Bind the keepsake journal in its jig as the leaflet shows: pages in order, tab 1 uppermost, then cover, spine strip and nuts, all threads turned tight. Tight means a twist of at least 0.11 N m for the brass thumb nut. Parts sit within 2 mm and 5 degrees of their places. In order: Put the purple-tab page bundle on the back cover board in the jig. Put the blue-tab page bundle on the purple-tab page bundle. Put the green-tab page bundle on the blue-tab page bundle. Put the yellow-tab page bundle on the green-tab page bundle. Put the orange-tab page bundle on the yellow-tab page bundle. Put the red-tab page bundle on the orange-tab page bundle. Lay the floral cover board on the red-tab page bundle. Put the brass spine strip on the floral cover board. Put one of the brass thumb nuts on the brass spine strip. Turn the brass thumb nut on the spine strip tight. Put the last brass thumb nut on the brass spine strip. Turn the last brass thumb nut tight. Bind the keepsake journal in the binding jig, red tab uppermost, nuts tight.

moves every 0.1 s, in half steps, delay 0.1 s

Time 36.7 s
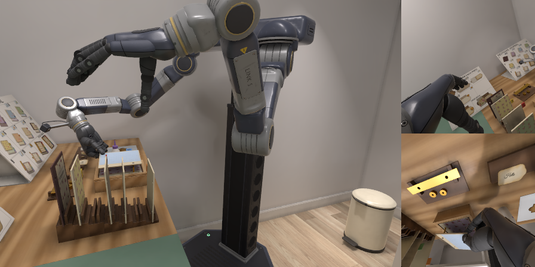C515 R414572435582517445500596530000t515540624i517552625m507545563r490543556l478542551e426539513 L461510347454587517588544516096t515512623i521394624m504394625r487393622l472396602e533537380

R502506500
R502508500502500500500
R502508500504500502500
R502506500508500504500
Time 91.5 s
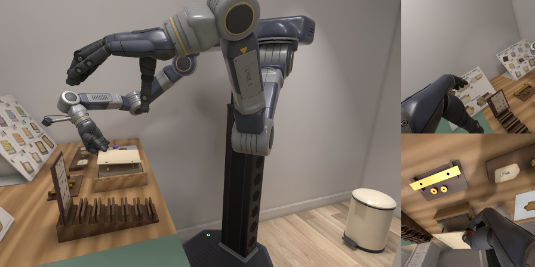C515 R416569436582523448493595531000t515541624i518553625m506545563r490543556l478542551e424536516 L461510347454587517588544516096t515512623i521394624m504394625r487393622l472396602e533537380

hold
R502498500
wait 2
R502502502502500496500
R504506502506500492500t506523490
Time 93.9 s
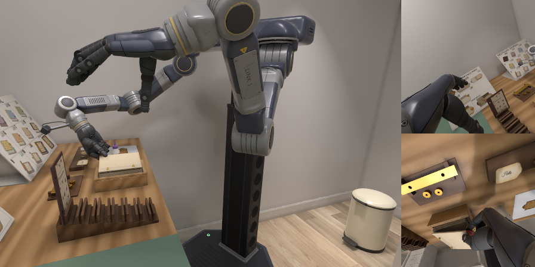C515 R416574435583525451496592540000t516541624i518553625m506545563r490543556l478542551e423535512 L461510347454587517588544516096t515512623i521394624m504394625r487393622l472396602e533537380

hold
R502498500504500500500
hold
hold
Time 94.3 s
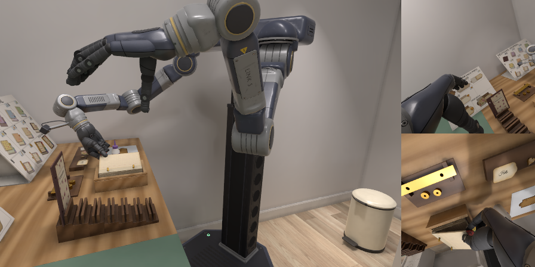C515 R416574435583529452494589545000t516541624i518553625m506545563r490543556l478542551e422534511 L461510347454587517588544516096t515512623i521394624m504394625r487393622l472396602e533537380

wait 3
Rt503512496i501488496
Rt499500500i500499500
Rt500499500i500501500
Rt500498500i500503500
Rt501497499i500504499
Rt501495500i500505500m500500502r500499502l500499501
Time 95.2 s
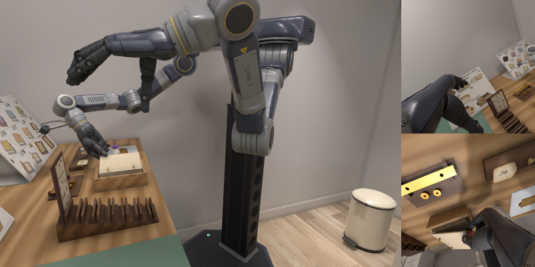C515 R416574435583529452495589545000t515539624i517555626m506545563r490543556l478542551e422534511 L461510347454587517588544516096t515512623i521394624m504394625r487393622l472396602e533537380

Rt500495500i499504500m500499506r500496503l501497503
Ri499503500m500499504r500499505l501498505
R500498502500500502500i499501500m500499507r500499504
R494498506r500501505l500500502
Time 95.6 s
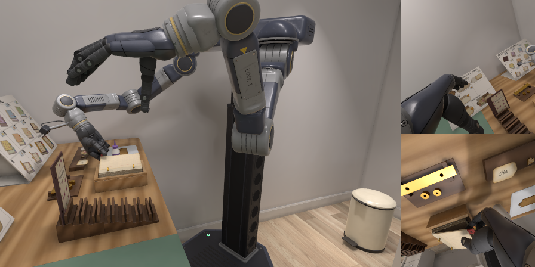C515 R416574435583529452495589545003t515534624i517560626m506544568r490540559l479539554e422534511 L461510347454587517588544516096t515512623i521394624m504394625r487393622l472396602e533537380

R488496510i499500500m500500505l500501503
R484496512r500500503
R480496512m500500502r500500502
R480496514l500500501e488482498
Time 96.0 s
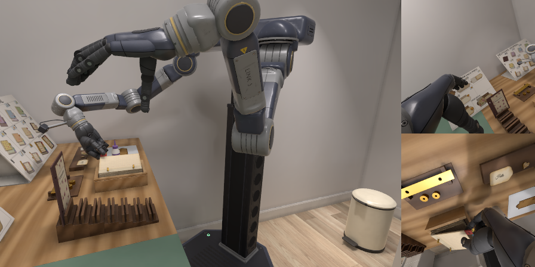C515 R413573437583530452494589545004t515533624i516561626m506544573r490541564l478540557e421533511 L461510347454587517588544516096t515512623i521394624m504394625r487393622l472396602e533537380

R482496514r500499501
R482496514r500499501l500499501
R482496512
R486496510
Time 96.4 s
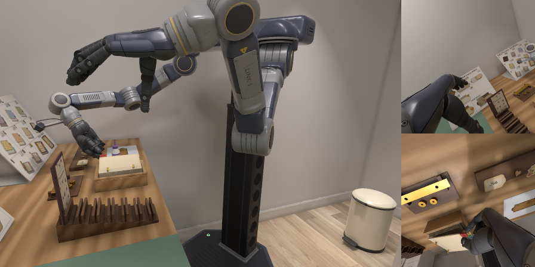C515 R409573440583530452494589545004t515533624i515561626m506544574r490540566l478540559e419530512 L461510347454587517588544516096t515512623i521394624m504394625r487393622l472396602e533537380

R492498506l501500501
hold
hold
R502498502
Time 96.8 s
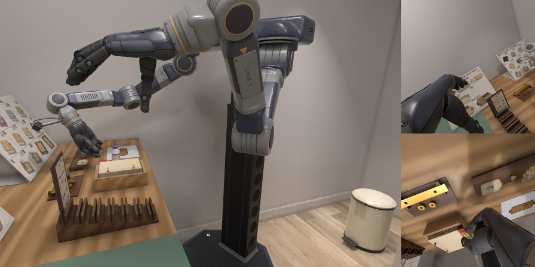C515 R406573441583530452494589545004t515533624i515561625m506544574r490540566l479539560e419529511 L461510347454587517588544516096t515512623i521394624m504394625r487393622l472396602e533537380

hold
R502488500498498504500t500502499i501497499
R504470498494498514500t500508498i501491498m500500498r500500498l500500498e496492518
R504454496486496522500t500503499i500497499m499500500r500501500l500500499e494482536
R506446492480494528500t501508498i501492498m500500498r500501498l500500498e496484540
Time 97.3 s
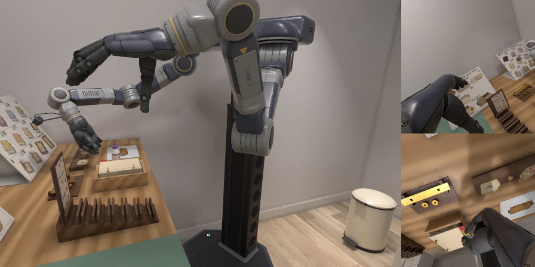C515 R406569440581534452487590542000t515538623i516555624m506544573r490540565l479539559e418529513 L461510347454587517588544516096t515512623i521394624m504394625r487393622l472396602e533537380

R506448484472492532500t499496501i499505501m500500501r500500501l500500501e502494534
R506458474466490534500
R506466468462488534500t499495502
R506470464460488534500
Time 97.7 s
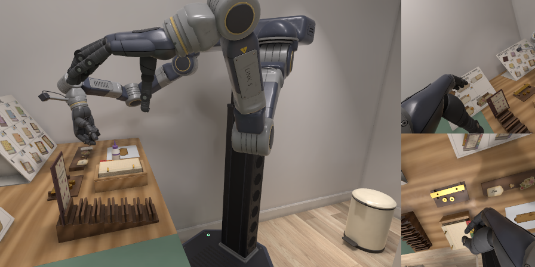C515 R407559436575542449463591519000t515536624i516558625m506544574r490540566l479539559e419528522 L461510347454587517588544516096t515512623i521394624m504394625r487393622l472396602e533537380

R506472464458488534500
R508472464458486534500
R506472466460486534500
R506474466460488534500
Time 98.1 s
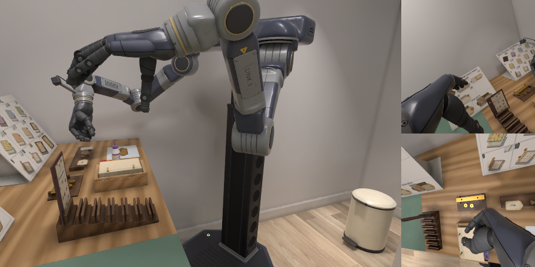C515 R408554428571544444443581491002t514535625i516559625m506544574r490540566l479539559e424534525 L461510347454587517588544516096t515512623i521394624m504394625r487393622l472396602e533537380

R506474464460488534500
R508474462462490536500
R510478454468496536500
R515482442476504536500
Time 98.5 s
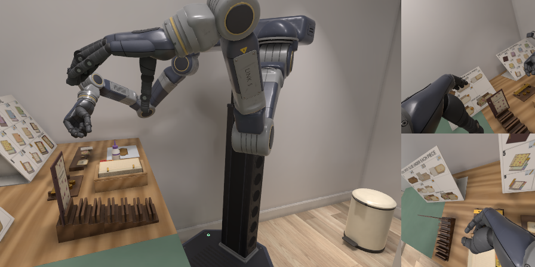C515 R409548418563544436424553462002t514535625i516559625m506544574r490540566l479539559e431542526 L461510347454587517588544516096t515512623i521394624m504394625r487393622l472396602e533537380

R519486430486514538500
R523488420494522540500
R525490416496528538500
R527494414496528536500e497508430
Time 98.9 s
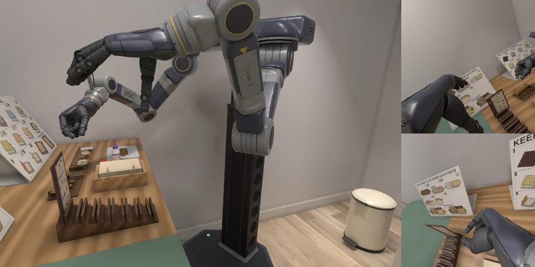C515 R411546404545552428411529465002t514535625i516559625m506544574r490540566l479539559e433546519 L461510347454587517588544516096t515512623i521394624m504394625r487393622l472396602e533537380

R525498420498524532500e499504426
R519506432498520522500e505504432
R513512448498514512500e507502448
R508516466500506506500
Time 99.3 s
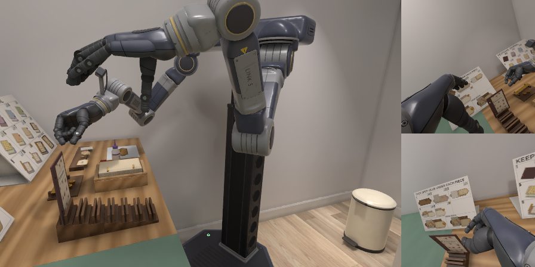C515 R415546385518558421402505482002t515535625i516559625m506544574r490540566l479539559e433547505 L461510346454587517588544516096t515512623i521394624m504394625r487393622l472396602e533537380

R506514480
hold
hold
R500498502
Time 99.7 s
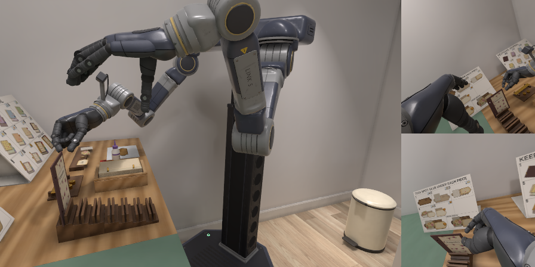C515 R415548381516559421402504483002t515535625i516559625m506544574r490540566l479539559e434547500 L461510347454587517588544516096t515512623i521394624m504394625r487393622l472396602e533537380

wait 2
R502504496
R504510488
R506514482
R506514480
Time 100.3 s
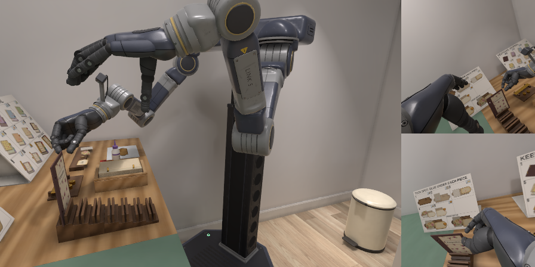C515 R415550380516559421402504483002t515535625i516559625m506544574r490540566l479539559e434547499 L461510347454587517588544516096t515512623i521394624m504394625r487393622l472396602e533537380

R506512482
R506508486
R502506494
hold
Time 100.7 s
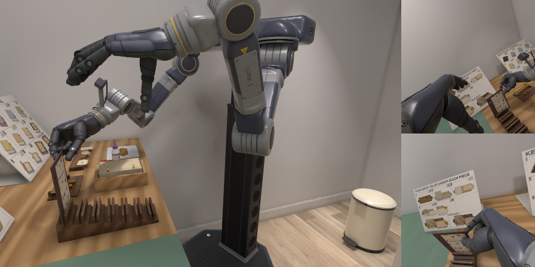C515 R416553376516559421401504483002t515535625i516559625m506544574r490540566l479539559e434547496 L461510346454587517588544516096t515512623i521394624m504394625r487393622l472396602e533537380

hold
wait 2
Rt500505500i500497501
Rt500506500
Rt501506500i501495500
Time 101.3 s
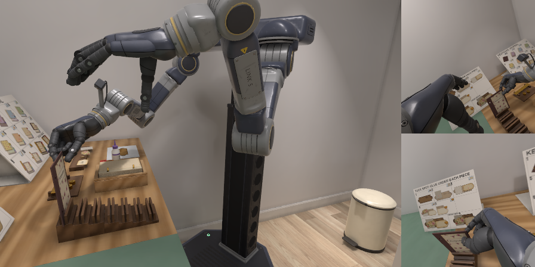C515 R416553375516559421401504483001t515536625i516559626m506544574r490540566l479539559e435547495 L461510347454587517588544516096t515512623i521394624m504394625r487393622l472396602e533537380

Rt500505500i501493499
Rt501506498i501492498
Rt502514494i503485494m500500497r500500498l500500498
Rt503523489i504478489r500500497l501500497
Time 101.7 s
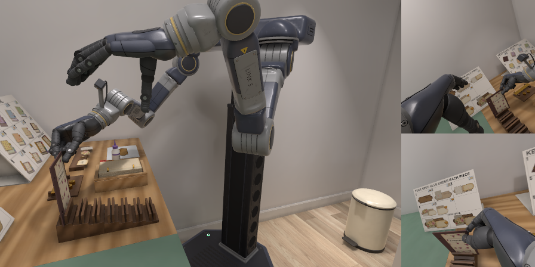C515 R416553375516559421401504483000t515540625i516555626m506544574r490540566l479539559e435547495 L461510347454587517588544516096t515512623i521394624m504394625r487393622l472396602e533537380

Rt503524489i504477489m500500497
R502496502m500500497r500500497l501501497
R500490502500498498500m500500497r500500497
R498484504500496498500m500500497l500500498
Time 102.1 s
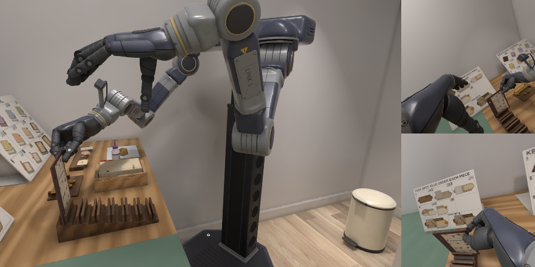C515 R417553375516559421401504483000t515542624i517553625m506544570r490540563l479540556e435547495 L461510347454587517588544516096t515512623i521394624m504394625r487393622l472396602e533537380

R496476508500494496500m500500497r500500497l500500498
R496470514500494496500e478482508
R492460526500494498500m500500497r500501497l500501498e476482518
R486454540500496498500e480486526
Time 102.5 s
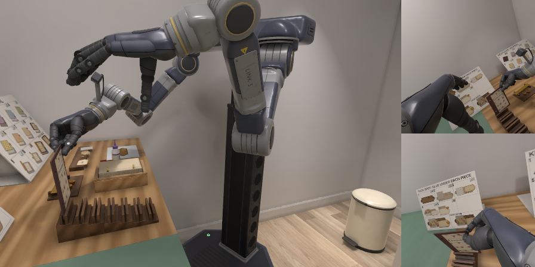C515 R416548377520558421402506480000t515542624i517553625m506544567r490540559l479540553e432545496 L461510346454587517588544516096t515512623i521394624m504394625r487393622l472396602e533537380

R479454556500498496500m500500497l500501498e486490536
R475460570m500501498r499501499e492494548
R471472582502500496500e497498558
R469484586504500494500e503502562
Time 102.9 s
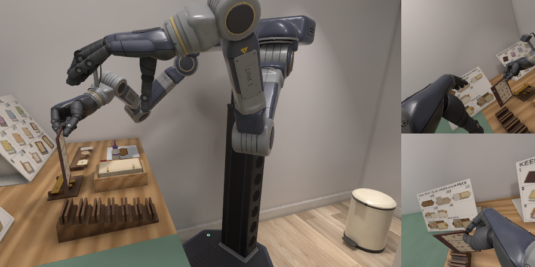C515 R412539388523558422403508478000t514542624i517553625m506544563r490541557l478541551e429543505 L461510347454587517588544516096t515512623i521394624m504394625r487393622l472396602e533537380

R473492580504500490500t504523490r500501499e505500556
R481500570508502484500e502496544
R491506554512502478500
R500510540514502472500
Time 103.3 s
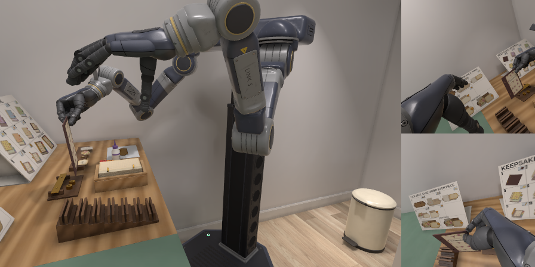C515 R406537404526559423403515479000t514542624i517553625m506545563r490542556l478541551e430543517 L461510347454587517588544516096t515512623i521394624m504394625r487393622l472396602e533537380

R506512532516502468500
R508514530516502468500
R508514530516502468500
R508514532516502468500e486484502
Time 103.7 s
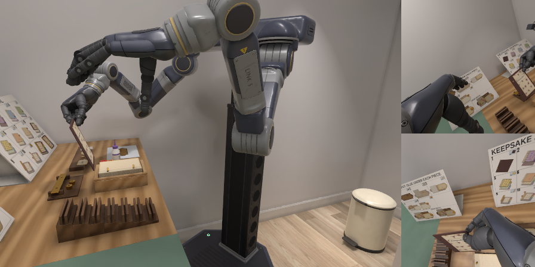C515 R407540412537560429409537484000t514542624i517553625m506545563r490542556l478541551e428540519 L461510347454587517588544516096t515512623i521394624m504394625r487393622l472396602e533537380

R508514532516502468500e486484502
R506514530516504468500e488486500
R506514530516504468500
R508516530516502468500
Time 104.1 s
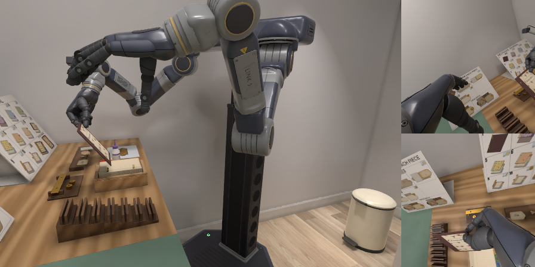C515 R409543420552557436422563493000t514542624i517553625m506545563r490542556l478541551e425538519 L461510347454587517588544516096t515512623i521394624m504394625r487393622l472396602e533537380

R508522528516502468500t505522490r500501500
R508526524516502468500
R508532522516502468500
R508538520516502470500
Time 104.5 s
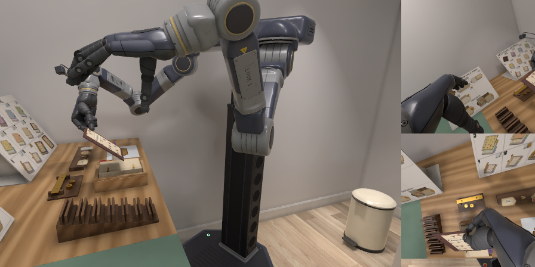C515 R410548426564550441440580503000t515542624i517553625m506545563r490543556l478541551e425537519 L461510347454587517588544516096t515512623i521394624m504394625r487393622l472396602e533537380

R508542518516502470500
R510544516516502468500e498500492
R510542518516504468500e498500492
R508542518516504468500e500502490
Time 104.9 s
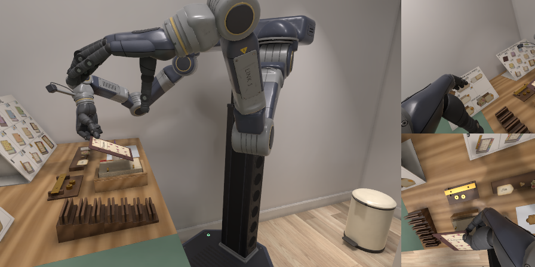C515 R412557430574540446461591515000t515542624i517553625m506545563r490543556l478541551e425538517 L461510347454587517588544516096t515512623i521394624m504394625r487393622l472396602e533538380

R508542518516502468500
R508540518514502470500
R508534514512502476500e494494492
R506524510510502482500e490486498
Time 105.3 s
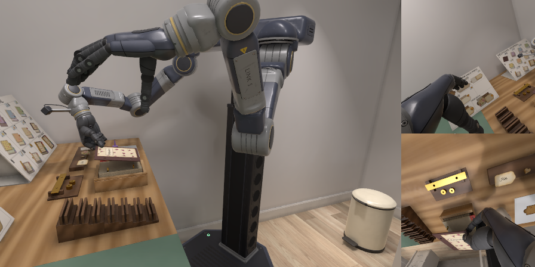C515 R414566434580528448484595526000t515542624i517553625m506545563r490543556l478541551e425539515 L461510347454587517588544516096t515512623i521394624m504394625r487393622l472396602e533537380

R502512508506502490500e490488498
R502506504e496494498
hold
hold
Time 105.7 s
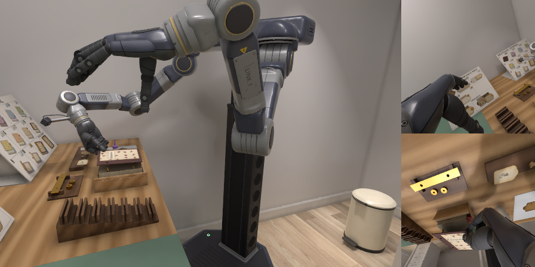C515 R415569436582523448493595531000t515542624i517553625m506545563r490543556l478541551e424537515 L461510347454587517588544516096t515512623i521394624m504394625r487393622l472396602e533537380

hold
R504502502502500498500t506523489
R504506502504502496500
R504508502506502496500
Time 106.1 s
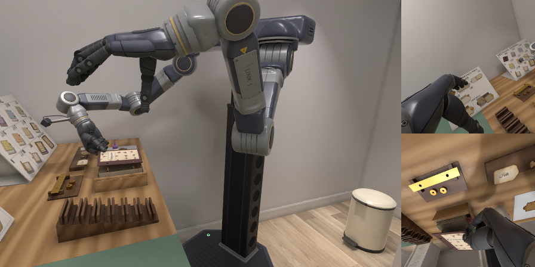C515 R415570436582523448494594532000t515542624i517553625m506545563r490543556l478541551e424537515 L461510347454587517588544516096t515512623i521394624m504394625r487393622l472396602e533537380

R504508502506502496500
R504506500
R502506500
R502506502
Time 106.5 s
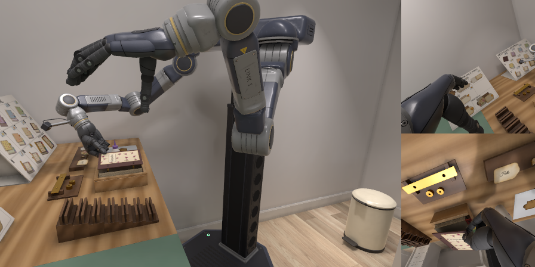C515 R415572436582523448496594535000t515542624i517553625m506545563r490543556l478541551e424537514 L461510347454587517588544516096t515512623i521394624m504394625r487393622l472396602e533537380

R502506502
R502506500502500500500
R502504500504500500500
R502498500506500502500
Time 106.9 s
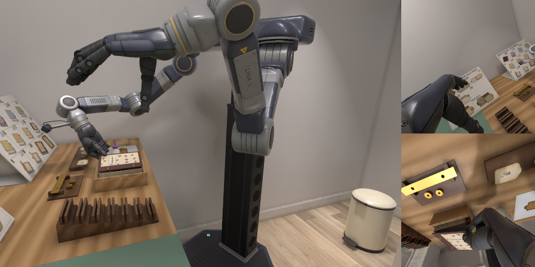C515 R415573436582523448497593536000t515542624i517553625m506545563r490543556l478541551e424537514 L461510347454587517588544516096t515512623i521394624m504394625r487393622l472396602e533537380

R502494498508500504500
R504492498512500504500
R504492498512500504500
R502492498510500504500e488484494
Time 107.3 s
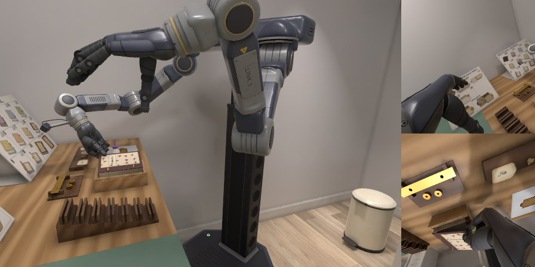C515 R415573435581529450494590543000t515542624i517553625m506545563r490543556l478541551e423536512 L461510347454587517588544516096t515512623i521394624m504394625r487393622l472396602e533537380

R502492500508500504500e486482498
Re488484500
hold
hold
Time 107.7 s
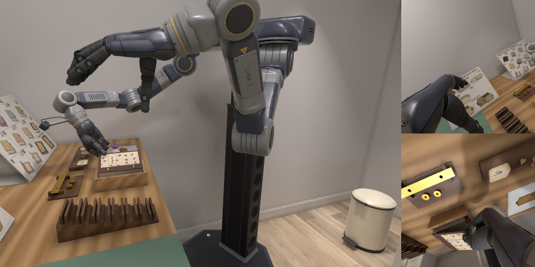C515 R415572435581533451492588547000t515542624i517553625m506545563r490543556l478541551e421533512 L461510347454587517588544516096t515512623i521394624m504394625r487393622l472396602e533537380

hold
hold
Rt503512496i502488496
Rt501500500i500499500
Rt500498500i500501500
